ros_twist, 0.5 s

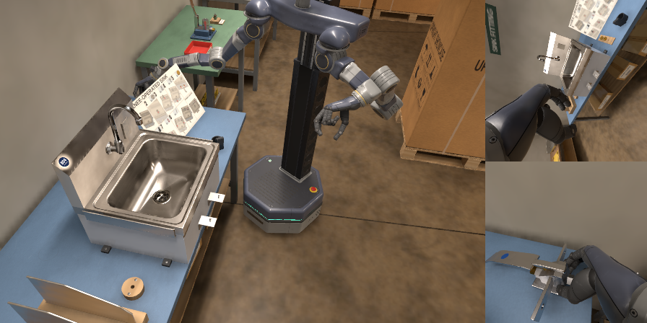R 509 -667 772, 49 31 -81, 53 -85 0, 28, tips 14 24 124, 23 67 126, 5 67 125, -10 41 56, -22 41 51. L 457 474 1173, 54 20 -82, -47 88 -10, 37, tips 15 -21 124, 24 -73 125, 6 -73 125, -10 -41 66, -22 -39 60. Base. Camera 1318 924 1927, -52 -51 -69, -71 70 2

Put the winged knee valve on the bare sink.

right_twist: {linear: {x: 0.006, y: 0.003, z: 0.051}, angular: {x: -0.10, y: 0.15, z: 0.00}}
right_gripper: {position: 0.013}
right_thumb: {thumb_x: 0.003, thumb_y: 0.014, thumb_z: -0.010}
right_index: {index_x: -0.001, index_y: -0.007, index_z: -0.004}
right_middle: {middle_x: 0.001, middle_y: -0.008, middle_z: -0.006}
right_ring: {ring_x: 0.001, ring_y: 0.003, ring_z: -0.002}
right_little: {little_x: 0.000, little_y: 0.000, little_z: 0.000}
left_twist: {linear: {x: 0.000, y: -0.001, z: 0.000}, angular: {x: 0.00, y: 0.00, z: 0.00}}
left_gripper: {position: 0.037}
left_thumb: {thumb_x: 0.000, thumb_y: 0.000, thumb_z: 0.000}
left_index: {index_x: 0.000, index_y: 0.000, index_z: 0.000}
left_middle: {middle_x: 0.000, middle_y: 0.000, middle_z: 0.000}
left_ring: {ring_x: 0.000, ring_y: 0.000, ring_z: 0.000}
left_little: {little_x: 0.000, little_y: 0.000, little_z: 0.000}
cmd_vel: {linear: {x: 0.000, y: 0.000}, angular: {z: 0.000}}
